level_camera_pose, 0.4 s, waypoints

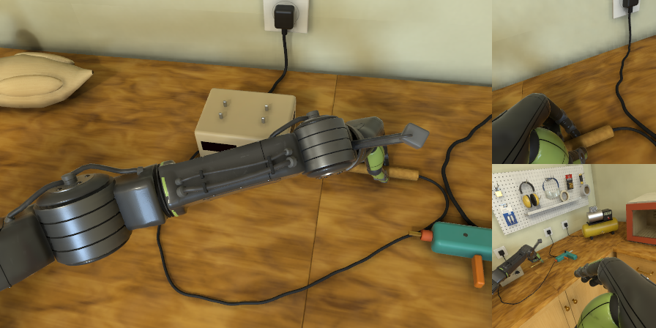R -195 274 -233, -12 62 78, 95 -15 27, 96, tips 15 -12 123, 21 106 124, 4 106 125, -13 107 122, -28 104 102. L 177 570 430, 41 91 -5, -23 5 -97, 4, tips 16 -32 124, 16 -59 126, 6 -44 70, -10 -40 62, -21 -39 55. Camera 585, -6 78 62, 100 8 0
R451569192488562578595485527096t500500500i500500500m500500500r500500500l500500500 L544642357541591495477505403004t500500500i500500500m500500500r500500500l500500500

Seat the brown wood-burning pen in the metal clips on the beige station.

L544639358541591495477505403000t500493498i501507498m500500496r500500497l500499497
